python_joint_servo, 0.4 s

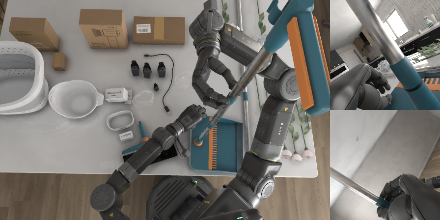R joints -43 129 71 77 42 104 -149, 243 -237 1596, -98 10 17, 11 99 4, 15, tips 15 30 124, 21 61 125, 4 60 125, -13 60 122, -28 57 110. L joints 69 -5 -91 84 92 -17 -20, 300 -322 1028, -11 -58 -81, 2 81 -58, 8, tips 15 -36 124, 21 -58 126, 3 -59 125, -13 -59 122, -27 -61 109. Torso joints 377. Camera 202 10 2171, 19 -20 -96, -70 -72 1
right.servo_j([-0.752, 2.256, 1.237, 1.351, 0.724, 1.814, -2.593])
right.gripper.move(0.015)
right.move_thumb(0.015, 0.030, 0.124)
right.move_index(0.021, 0.061, 0.125)
right.move_middle(0.004, 0.060, 0.125)
right.move_ring(-0.013, 0.060, 0.122)
right.move_little(-0.028, 0.057, 0.110)
left.servo_j([1.205, -0.079, -1.594, 1.465, 1.610, -0.294, -0.342])
left.gripper.move(0.008)
left.move_thumb(0.015, -0.036, 0.124)
left.move_index(0.021, -0.058, 0.126)
left.move_middle(0.003, -0.059, 0.125)
left.move_ring(-0.013, -0.059, 0.122)
left.move_little(-0.027, -0.061, 0.109)
torso.move(0.377)

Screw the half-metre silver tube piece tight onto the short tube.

right.servo_j([-0.739, 2.230, 1.226, 1.363, 0.708, 1.787, -2.595])
right.gripper.move(0.000)
right.move_thumb(0.017, 0.054, 0.115)
right.move_index(0.020, 0.048, 0.121)
right.move_middle(0.004, 0.052, 0.122)
right.move_ring(-0.012, 0.055, 0.120)
left.servo_j([1.199, -0.081, -1.597, 1.457, 1.611, -0.295, -0.352])
left.gripper.move(0.018)
left.move_thumb(0.010, -0.026, 0.126)
left.move_index(0.022, -0.058, 0.125)
left.move_ring(-0.013, -0.058, 0.122)
